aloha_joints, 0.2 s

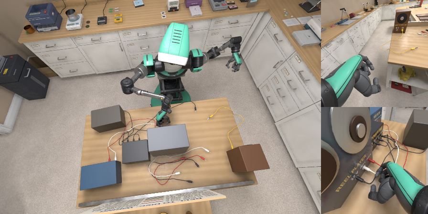R joints 128 37 -95 103 69 -98 155, 630 -130 62, 48 29 -83, 19 -96 -22, 14, tips 17 26 106, 17 68 108, 6 43 73, -10 41 62, -22 40 56. L joints 146 137 -62 131 108 -102 41, 252 453 146, 27 -39 -88, -82 -57 0, 15, tips 17 -26 106, 17 -68 108, 6 -43 74, -10 -40 66, -21 -39 60. Torso joints 101. Base. Camera 968 -143 1110, -43 0 -90, 10 99 -5
[2.540, 2.389, -1.080, 2.286, 1.880, -1.780, 0.719, 0.15, 0.017, -0.026, 0.106, 0.017, -0.068, 0.108, 0.006, -0.043, 0.074, -0.010, -0.040, 0.066, -0.021, -0.039, 0.060, 2.241, 0.645, -1.664, 1.796, 1.206, -1.717, 2.706, 0.15, 0.017, 0.026, 0.106, 0.017, 0.068, 0.108, 0.006, 0.043, 0.073, -0.010, 0.041, 0.062, -0.022, 0.040, 0.056, 0.101, 0.000, 0.000, 0.000]

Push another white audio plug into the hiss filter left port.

[2.541, 2.391, -1.084, 2.288, 1.878, -1.778, 0.717, 0.15, 0.016, -0.026, 0.106, 0.017, -0.068, 0.108, 0.006, -0.043, 0.074, -0.010, -0.040, 0.065, -0.021, -0.039, 0.060, 2.228, 0.534, -1.660, 1.796, 1.180, -1.708, 2.663, 0.15, 0.016, 0.027, 0.106, 0.018, 0.068, 0.108, 0.007, 0.044, 0.074, -0.010, 0.041, 0.064, -0.021, 0.040, 0.057, 0.102, 0.000, 0.000, 0.000]
